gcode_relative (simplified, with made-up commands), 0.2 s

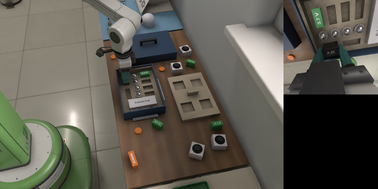R 489 41 58, -1 0 -100, -4 -100 0, 47. Base. Camera 404 -672 832, 13 61 -78, 97 -24 -2

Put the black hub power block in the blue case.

G91 G1 X0.0 Y0.0 Z-1.3 A0.0 B0.0 C0.0 S37.1
